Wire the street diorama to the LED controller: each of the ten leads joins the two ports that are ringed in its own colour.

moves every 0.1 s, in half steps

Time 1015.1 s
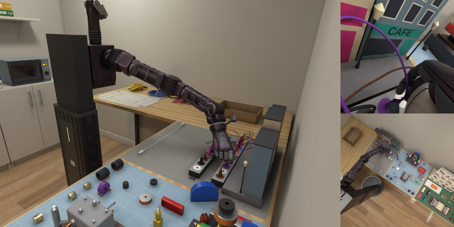C521 R559612423517598501505500400007t514526590i515554592m506536561r492534552l482534547e503556495

Rl500500501
Rr500500502l500500501
Rl500500501
hold
R494498502
R490498502l501499501
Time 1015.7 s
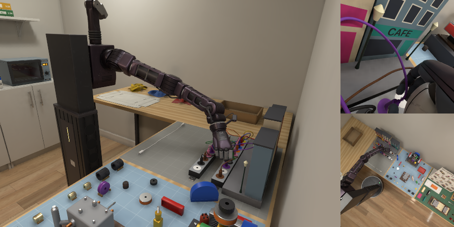C521 R558612423517598501505500400009t514524591i515554592m506537562r492534555l482533549e503555496

hold
hold
hold
Rt500505500i501495500
hold
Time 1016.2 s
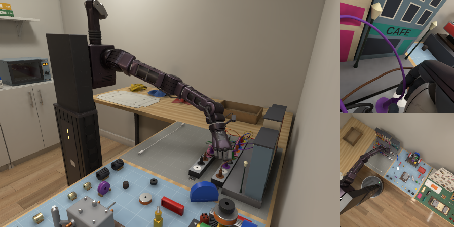C521 R558612423517598501505500400007t514525591i515553592m506537562r492534555l482533550e503556497

Ri501495500
Ri500495500
Ri500495500
Rt500502500i500495500
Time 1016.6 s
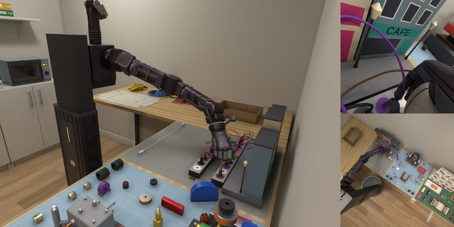C521 R558612423517598501505500400000t515529591i515546592m506537562r492534555l482533550e503556497

Rt500504499i501495499
Rt500501499i500498499
R498498504t501505497i501495497m500500499r500500499l500500499
Rt501508496i502492495m500500497r500500497l500500498
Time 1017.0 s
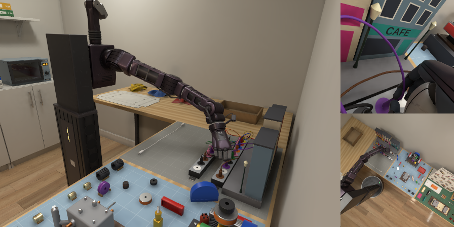C521 R558612423517598501505500400000t515530591i516545592m506537562r492534555l482533550e503556497

Rt501509496i502491495l501500498
Rm500500497l501500498
Rm500500497r500500498l501500498
Rr500500498l500500498
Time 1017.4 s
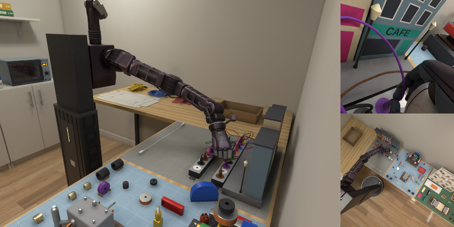C521 R558611423517598501505500400000t514530591i516545592m506537558r492534552l483533547e503555497

Rt502509495m500500497r500500498l500500498
hold
Rm500500498r500500498l500501498
R498502504m500500498r500500498
R500504502
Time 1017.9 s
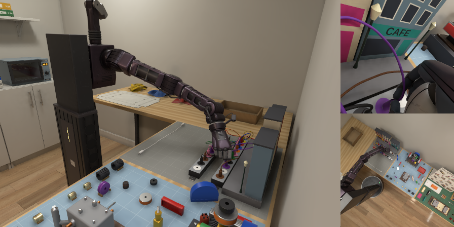C521 R558611423518598501505500400000t514530591i516545592m506537554r492534549l482533544e503556496

R502510502
R502518502m500501499r499501499l500501499
R500526504
R500530504
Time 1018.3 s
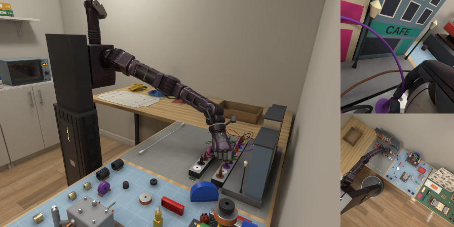C521 R558613422518598500505499400000t515530590i516545592m506538553r491535548l482534543e502556493

R502530508
R502524506r500501499l500501500
hold
hold
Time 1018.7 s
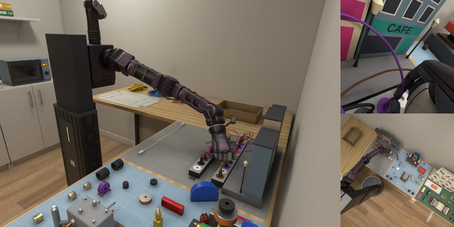C521 R558614423518598500505499400000t515529589i516545591m506538553r491536547l482535543e500557491

R500512506t501510498
R498502506t501507499i501496498m500499502r500500501l500500501
R498496506t500500501i500503500m500500505r500499503l500499503
R496488506t500496501i499509500m499499508r500498507l501498504
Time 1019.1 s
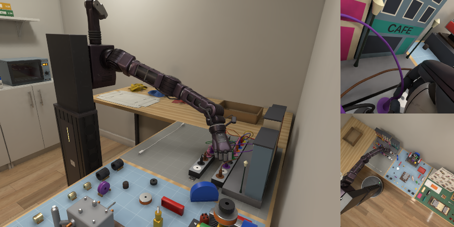C521 R558613423517598501505500400000t515530590i516546591m506537556r491535549l481535545e502556494

R482474503500498502500t499495501i498509500m499500507l501498505
R466458503500494502500t500495501
R462434503498488506500t500498500m500500502r500500502l500499502e527460543
R464416507498482510500r500500502l500500501
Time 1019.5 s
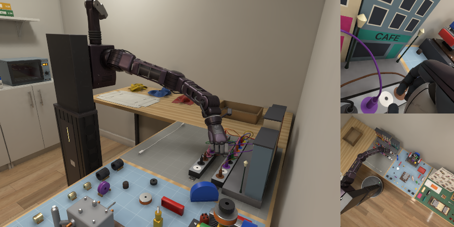C521 R552603423514599501511500401009t515525591i515555591m505537562r491534555l482533549e507552502

R453418523498476512500r500500501l500500501
R441432540498472510500
R428452558498472510500
R422472568498472510500
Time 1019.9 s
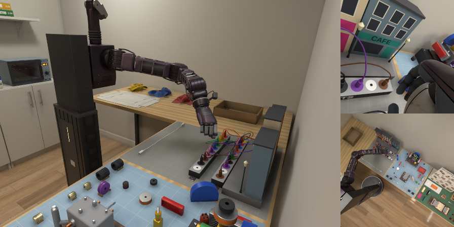C521 R539590432507600502530500405009t515525590i515555591m505537562r491534555l482533550e511544516

R416490565496472514500
R412500559493470520500
R416510547489472524500
R423518534487474526500
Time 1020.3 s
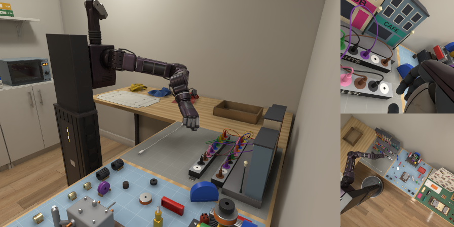C521 R521590443494600495549499413009t515525590i515555591m505537562r491534555l482533550e511546530

R425524526485476528500
R427526522483476527500
R429526520481478527500
R429528520481478527500
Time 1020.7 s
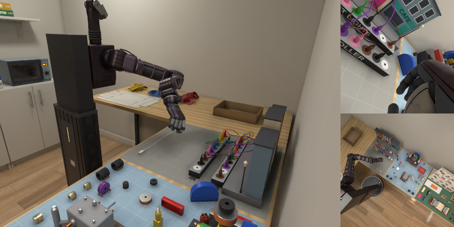C521 R506595447477595480563499423009t515525590i515555591m505537562r491534555l482533550e508556537

R429528520481478525500
R431526520479478523500
R431526520477478521500
R427528520477476521500
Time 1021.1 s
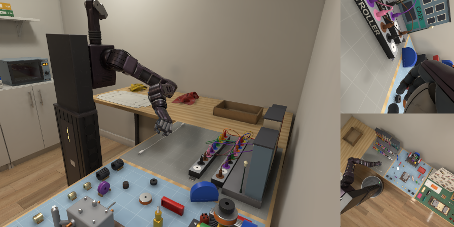C521 R493600450467587463574500433009t515525590i515555591m505537562r491534555l482533550e499571545

R425532520477476519500
R425538520475478517500
R429552518482484513500
R442560514490492508500
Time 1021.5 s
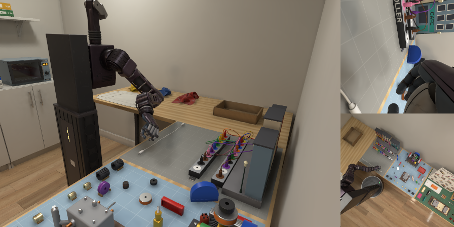C521 R478608454464575445584500445009t515525590i515555591m505537562r491534555l482533550e480589553

R460554511494496504500
R476540507
R490520504
R496506502
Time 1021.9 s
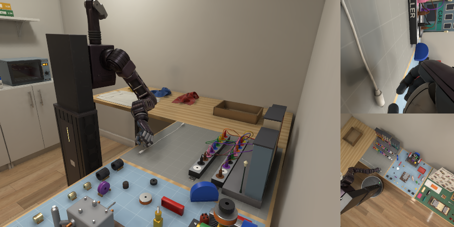C521 R472617455464573442585500447009t515525590i515555591m505537562r491534555l482533550e470594556

hold
hold
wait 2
R502500500
hold
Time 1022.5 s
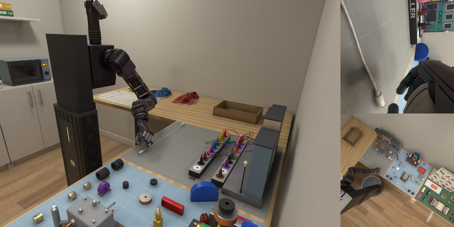C521 R472617455464573442585500447009t515525590i515555591m505537562r491534555l482533550e470594556

hold
hold
R498504500
R498512498
R496524496500498500500
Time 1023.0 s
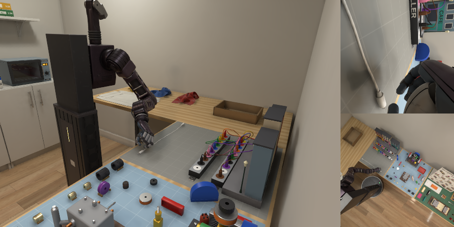C521 R472618455464573442585500447009t515525590i515555591m505537562r491534555l482533550e470594556

R496530496
R496530498e490506498
R498524500e494502500
R500516502e496500500
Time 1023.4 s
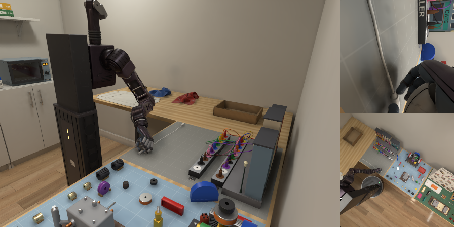C521 R472624454464573442585500447009t515525590i515555591m505537562r491534555l482533550e467596556

R500508502e496500500
R498506502i500499500e498502498
R500506502502498500500e498502498
Ri500499500
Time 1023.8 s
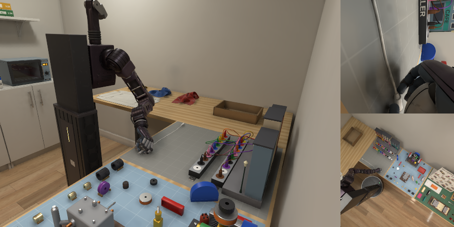C521 R472625454464573442585500448009t514525590i515555591m505537562r491534555l482533550e467596556

Rt501503499i501496499m500500499r500500499
Rt501507498i501494498m500500497r500500497l501500498
Rt502510496i502491496
Rt501508497m500500497
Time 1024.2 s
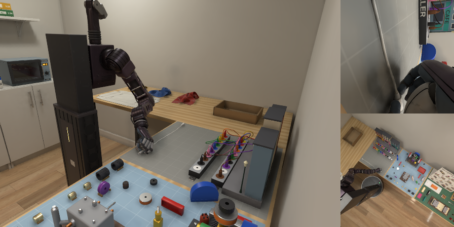C521 R472625454465573442585500448004t514529589i515552590m505537560r492534554l482533549e466596556

Ri501493498m500500497r500500498l501500498
R498502502r500500498
R498500502t501506498i501492498m500500497r500500498l500500498
R498496502r500500498l500500498
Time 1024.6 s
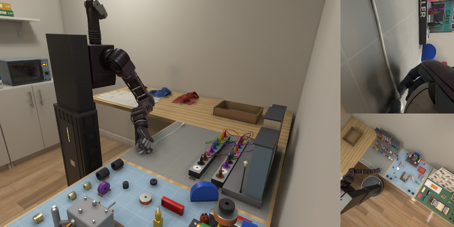C521 R472625454465573442585500448002t515530589i515551590m505537557r492533551l483533546e467596555

R496492502t501507497i501491497m500500498r500500498
R498484502t501507497i502492497m500500498r500500498l500501498
R498478502t500504498i501496498m500500498r500501498
R498476502t500503499m500501498
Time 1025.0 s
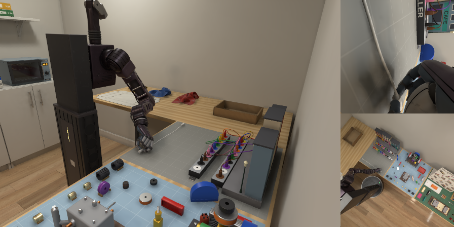C521 R472623454465573442585500448001t515530590i516550591m505537554r492533549l482534544e467596555

R498484500l500501499
Ri500497499m500501500r500501499
hold
hold
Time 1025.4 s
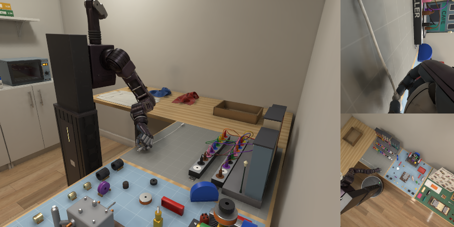C521 R472620454465573442585500448002t515529590i515550591m505538553r492535548l482535543e468595555

hold
R508490498502506498500t501506498i501495498r499501500
R516478493508510494500i501494497
R528464487514518488500t501506497
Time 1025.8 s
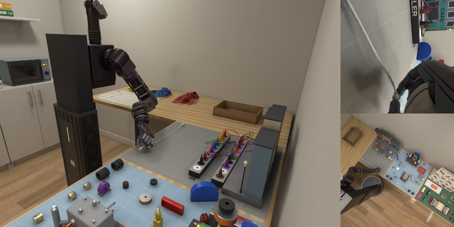C521 R473619453464575444584500446002t515530590i515550591m505538553r491535547l482535543e473594553

R539454481518524485500
R543448479521526483500m500500499e608426449
R543446477523528483500r500501499
R543446477521528481500
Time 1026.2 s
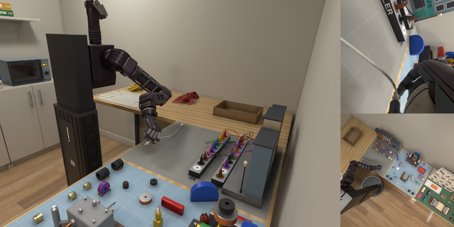C521 R482609449465587464572500430002t515530590i515550591m505538553r491536547l482535543e494579543

R545450477519528479500
R545456477517526479500
R547460477517526477500
R549464476515528476500
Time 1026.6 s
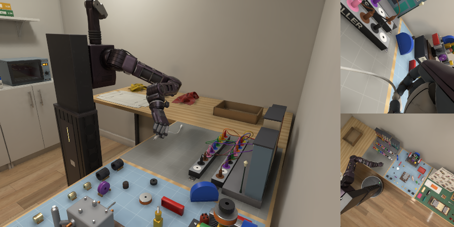C521 R492599445475595482556500417002t515530590i515550591m505538552r491536547l482535543e505563534

R549468476513528476500t500507497i501493497
R551474474511526474500
R555478474511526474500t501509496i502492496
R557484474511528472500t501510495i502491495
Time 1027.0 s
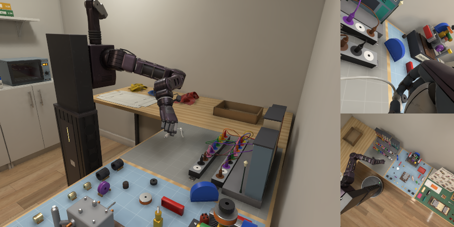C521 R504594439490599495538499408002t514530590i515550591m505538552r491536547l482535543e510552527

R559486474509528472500t502511494i502489494
R557488474507528472500t502512493i502488493
R559490474505528472500t502514492i502487492
R559490474503528470500
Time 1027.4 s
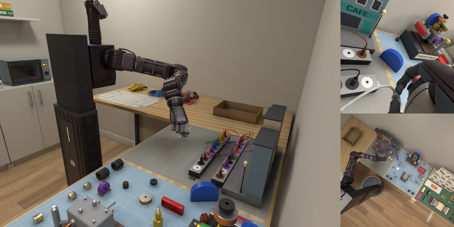C521 R516592434507600501521499402001t515530590i517550592m505538552r491536547l482535543e511546522

R557490476503526472500i499486492
R557490476501526472500
R559492476499528470500
R557494476499528470500
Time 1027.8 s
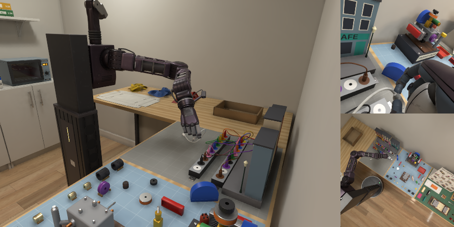C521 R531590427530595498498499400000t513532589i518550592m505538552r491536547l482535543e512542518

R553496478497528472500
R549500480495528472500t505512494i500486491
R547506481495528472500
R543512483493528472500t505509496i500490494
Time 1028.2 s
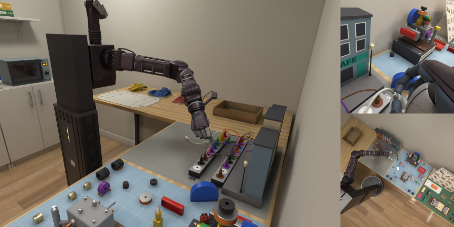C521 R542590422547587488477499403000t513531590i517550592m505538552r491536547l482535543e511541515

R534520487491528472500t504505498i499493496
R526532491489528474500
R518542493489528476500
R516552495489524476500i501494497
